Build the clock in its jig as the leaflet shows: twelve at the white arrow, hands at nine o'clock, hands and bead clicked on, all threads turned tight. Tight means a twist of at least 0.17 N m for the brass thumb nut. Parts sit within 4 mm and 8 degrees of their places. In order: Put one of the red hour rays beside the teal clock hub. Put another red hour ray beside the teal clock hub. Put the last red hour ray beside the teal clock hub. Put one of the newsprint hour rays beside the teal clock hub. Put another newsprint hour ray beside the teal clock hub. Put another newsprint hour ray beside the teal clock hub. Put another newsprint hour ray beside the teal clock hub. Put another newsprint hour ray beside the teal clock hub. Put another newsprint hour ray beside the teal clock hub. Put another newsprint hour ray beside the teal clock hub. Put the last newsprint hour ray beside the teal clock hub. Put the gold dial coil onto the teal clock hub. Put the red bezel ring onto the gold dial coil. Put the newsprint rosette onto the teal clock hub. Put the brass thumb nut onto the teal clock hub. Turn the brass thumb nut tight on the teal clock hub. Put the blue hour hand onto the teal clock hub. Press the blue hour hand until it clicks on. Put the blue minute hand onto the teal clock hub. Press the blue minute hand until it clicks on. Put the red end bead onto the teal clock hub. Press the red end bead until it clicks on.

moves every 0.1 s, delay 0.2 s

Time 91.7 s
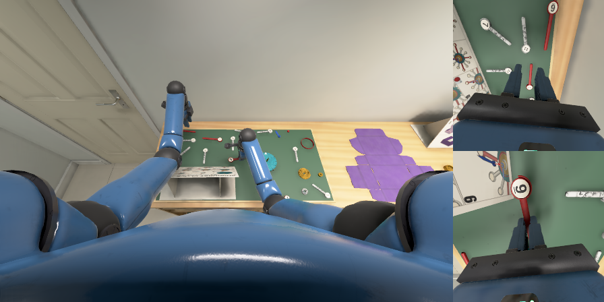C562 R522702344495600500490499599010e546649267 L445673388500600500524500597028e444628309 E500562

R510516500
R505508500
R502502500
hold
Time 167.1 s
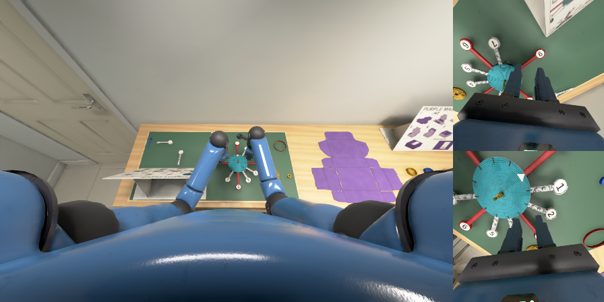C562 R532703350500600500537500593028e548649270 L486687338495600508437491577028e454650265 E500562

R462504514499455501500 L453463526509517502500
R460505508498454501500 L455461527511517503500
R459507503498454502500 L460458528512517503500
R459509500498455502500 L464457526512515503500
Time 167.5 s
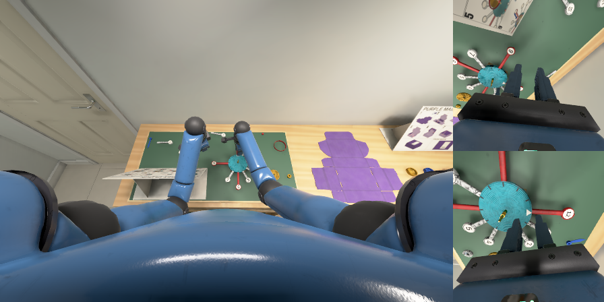C562 R513706358500600498460502592028e539643284 L464668352499597522462479590028e449649270 E500562

R459509499499455502500 L468463521510513504500
R459508498499455502500 L473473514507511504500
R463507496499460502500 L481489505502508503500
R469505496500466502500 L487504497498505502500
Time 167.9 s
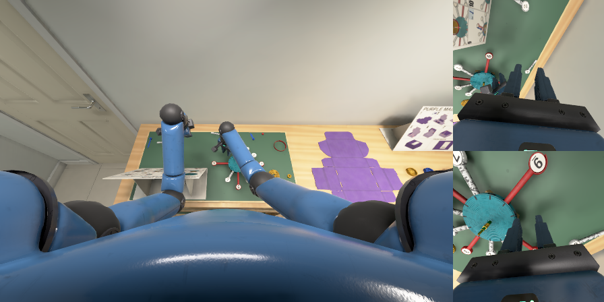C562 R497709358500600496415502553028e532639288 L451654360501594535481465592028e447647275 E500562

R478503497500475502500 L494512496
R486502498500484501500 L499513497
R494501498500492501500 L500509498500500500500
hold
